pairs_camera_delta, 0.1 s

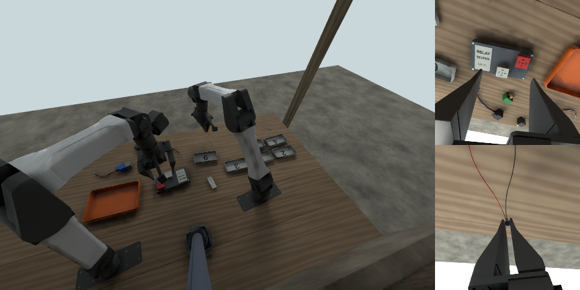R -63 -82 828, -9 54 84, -78 49 -40, 9. L -212 113 566, 0 61 79, -92 31 -23, 75. Camera 1441, 0 -64 -77

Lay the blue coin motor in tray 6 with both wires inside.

R: position x=+1 y=-1 z=-3 grip=-4 | L: position x=+0 y=+0 z=+0
